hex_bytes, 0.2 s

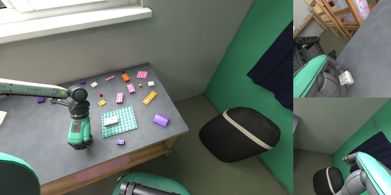R 394 130 143, 0 100 0, 20 0 98, 96, tips 15 -12 123, 21 106 124, 4 106 125, -13 107 122, -28 104 102. L -280 485 149, 0 100 -1, 9 1 100, 14, tips 15 -27 124, 15 -68 125, 7 -44 68, -9 -40 60, -21 -40 54. Base. Head 12 40. Camera 507, -4 79 61, 100 5 0

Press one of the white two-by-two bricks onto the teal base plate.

8008008008008008000008008008008008008008008008008008008008008008007FA8027F58008007F2FFF8008008008008008008008007F38018007EC7FD7FF7EE800800800800800
